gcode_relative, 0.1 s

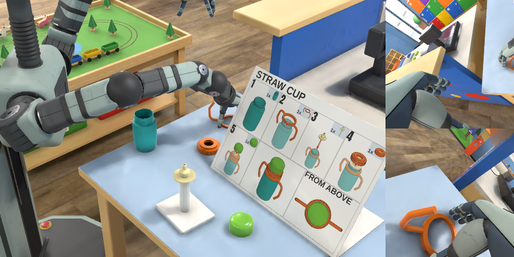R 630 17 15, -3 5 -100, 72 69 1, 81, tips 13 -9 103, 18 88 104, 3 88 105, -11 88 102. L 523 207 280, 0 0 -100, -100 0 0, 81, tips 13 10 103, 18 -89 104, 3 -89 105, -11 -90 102. Base. Camera 504 -1314 902, 1 82 -57, 100 -1 0

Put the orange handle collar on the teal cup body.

T1 G91 G1 X0.1 Y-0.2 Z-1.3
